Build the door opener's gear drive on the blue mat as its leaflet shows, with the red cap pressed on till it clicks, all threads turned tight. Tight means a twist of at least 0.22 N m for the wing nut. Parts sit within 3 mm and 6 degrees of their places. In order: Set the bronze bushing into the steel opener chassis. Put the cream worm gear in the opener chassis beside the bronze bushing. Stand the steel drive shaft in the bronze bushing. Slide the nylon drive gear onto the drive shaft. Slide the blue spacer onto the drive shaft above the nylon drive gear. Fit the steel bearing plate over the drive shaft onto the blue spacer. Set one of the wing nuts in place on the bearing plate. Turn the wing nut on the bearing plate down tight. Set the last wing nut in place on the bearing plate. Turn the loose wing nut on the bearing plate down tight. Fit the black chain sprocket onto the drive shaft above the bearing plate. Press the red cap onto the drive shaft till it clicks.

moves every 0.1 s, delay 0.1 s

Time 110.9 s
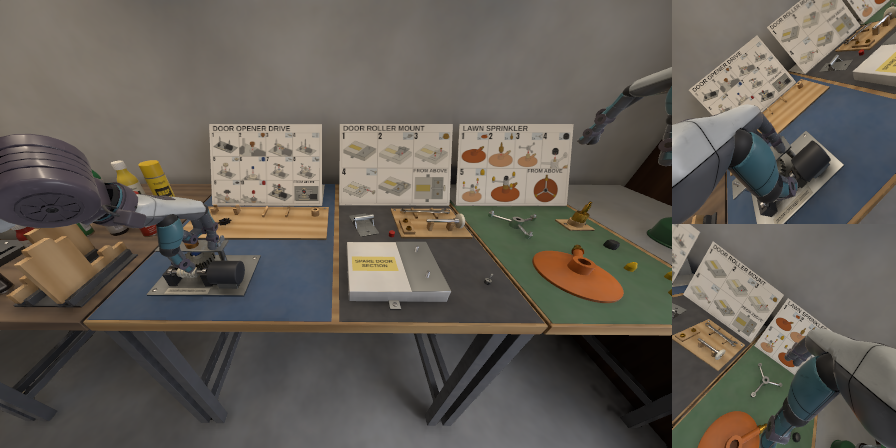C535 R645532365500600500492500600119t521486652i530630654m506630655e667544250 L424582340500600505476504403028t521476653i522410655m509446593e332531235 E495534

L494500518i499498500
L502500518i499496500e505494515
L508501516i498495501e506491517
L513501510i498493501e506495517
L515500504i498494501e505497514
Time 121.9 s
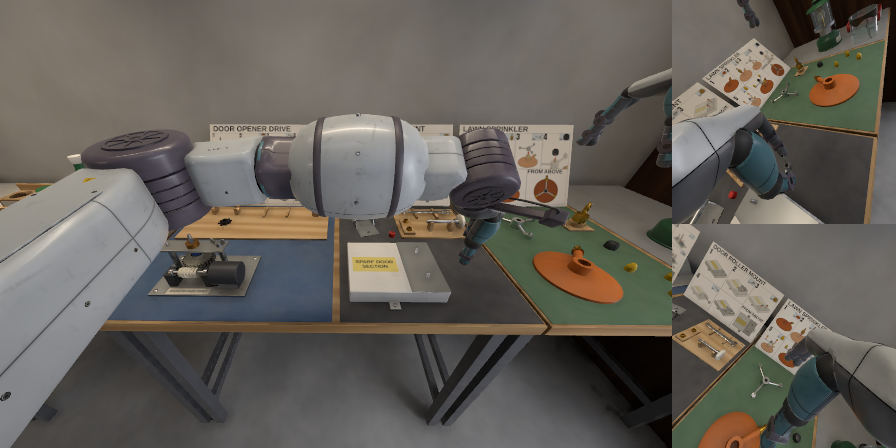C535 R645533365500600500492500600119t521486652i530630654m506630655e667544249 L570583344503600503434505425017t521469653i523418655m509445580e437533322 E495534

L446496503499496501500m500499498e451499491
L445496503499496501500e450496488
L445495504499495501500e452496486
L445494504500495501500e451496483
L445495503500496501500e452499481
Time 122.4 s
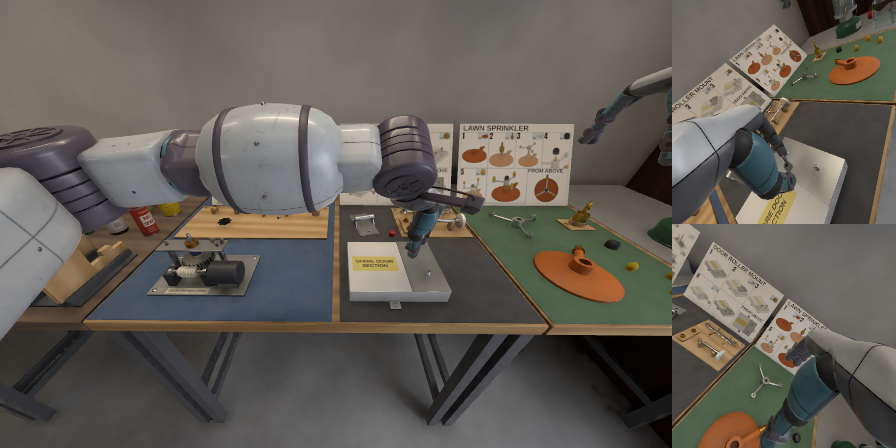C535 R645532365500600500492500600119t521486652i530630654m506630655e667544249 L541579345503600503441504419018t521469653i523418655m509444578e410530316 E495534

L446495504499496500500e452497478
L445496504499495500500
L445495504499495501500
L446496503499496501500e458500473
L446495504500496501500e458497470
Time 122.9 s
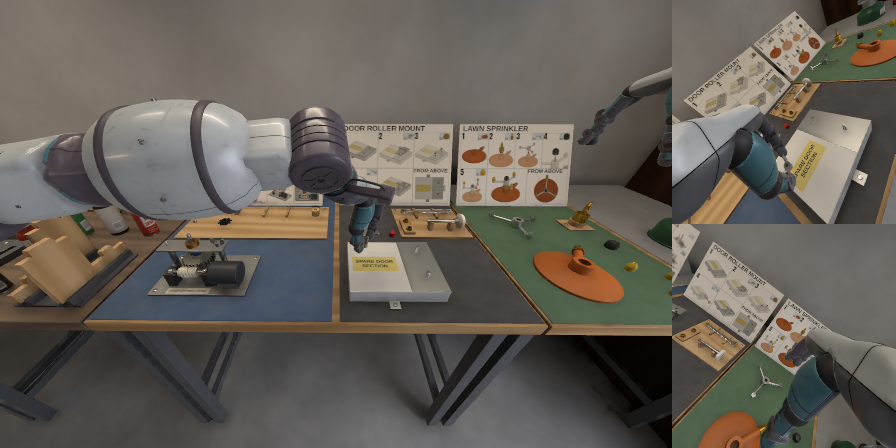C535 R645533365500600500492500600119t521486652i530630654m506630655e667544249 L511577347503600504448504415018t521469653i523418655m509444578e384531304 E495534

L446495504500496501500e459498468
L446495503499495501500e461500467
L446495503499495500500e463501465
L446494504500496500500
L446494504500496501500
